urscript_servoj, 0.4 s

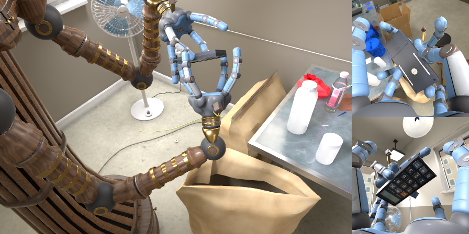R joints 5 14 -13 99 143 -64 56, 633 -17 496, 4 60 80, 65 59 -48, 183, tips 0 -102 179, 101 0 179, 0 101 179, -101 0 179. L joints 15 36 -19 135 61 -101 117, 609 5 498, 42 -79 -45, -64 -61 48, 55, tips 0 37 179, 116 0 177, 0 -38 178, -125 0 174. Torso joints 350. Camera 534 -713 933, -2 72 -69, 99 -7 -11
servoj([0.0922, 0.2357, -0.2338, 1.7364, 2.5001, -1.1234, 0.9847]) # right
rq_move(17) # right
set_thumb([0.000, -0.102, 0.179]) # right
set_index([0.101, 0.000, 0.179]) # right
set_middle([0.000, 0.101, 0.179]) # right
set_ring([-0.101, 0.000, 0.179]) # right
servoj([0.2679, 0.6238, -0.3374, 2.3496, 1.0664, -1.7696, 2.0468]) # left
rq_move(184) # left
set_thumb([0.000, 0.037, 0.179]) # left
set_index([0.116, 0.000, 0.177]) # left
set_middle([0.000, -0.038, 0.178]) # left
set_ring([-0.125, 0.000, 0.174]) # left
set_torso([0.350])

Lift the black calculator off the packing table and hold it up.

rq_move(33) # right
set_thumb([0.000, -0.096, 0.179]) # right
set_index([0.093, 0.000, 0.179]) # right
set_middle([0.000, 0.093, 0.179]) # right
set_ring([-0.100, 0.000, 0.179]) # right
rq_move(203) # left
set_thumb([0.000, 0.005, 0.162]) # left
set_middle([0.000, 0.006, 0.150]) # left
set_ring([-0.129, 0.000, 0.171]) # left
